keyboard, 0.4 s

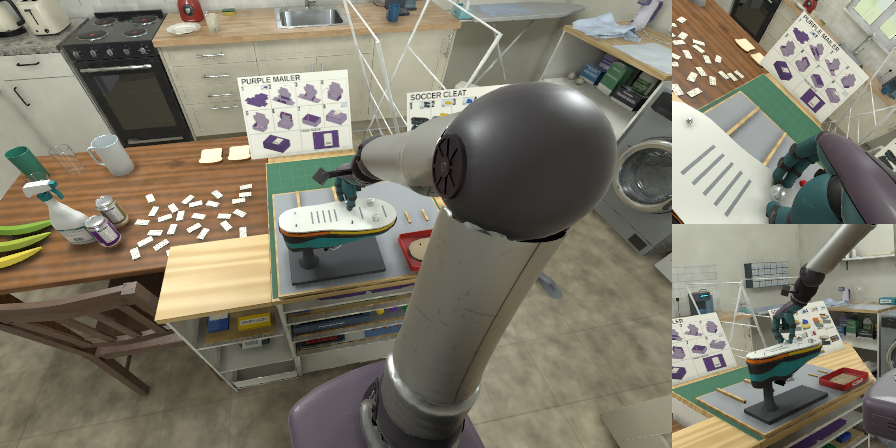R 28 539 542, 1 100 -1, -31 1 95, 21, tips 16 28 124, 24 65 125, 7 64 126, -10 40 66, -22 39 60. Base. Camera 769, 0 76 65, 100 0 0

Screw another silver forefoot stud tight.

> a1 q36
